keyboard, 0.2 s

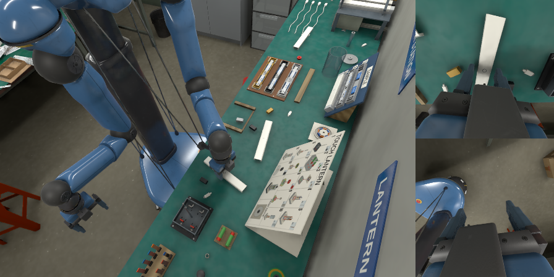R -524 840 239, -2 100 -4, -61 -5 -79, 94. L -39 879 414, 0 100 0, -69 0 -73, 47. Base. Camera 908, -10 83 55, 99 12 0

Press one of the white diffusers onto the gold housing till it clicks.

L> f8
